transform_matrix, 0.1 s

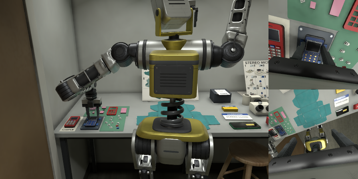R 338 -47 554, 0 0 -100, 0 -100 0, 110. L 275 477 27, 0 0 -100, 13 -99 0, 48. Base. Camera -869 4 589, 94 17 -31, 17 -98 -3
right matrix: 1.000 -0.001 0.000 0.338 -0.001 -1.000 0.002 -0.047 0.000 -0.002 -1.000 0.554; gripper: 0.110
left matrix: 0.992 0.129 0.001 0.275 0.129 -0.992 0.000 0.477 0.001 0.000 -1.000 0.027; gripper: 0.048
base: 0.000 0.000 0.000

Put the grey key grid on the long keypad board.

left matrix: 0.992 0.129 0.001 0.275 0.129 -0.992 -0.001 0.477 0.001 0.001 -1.000 0.032
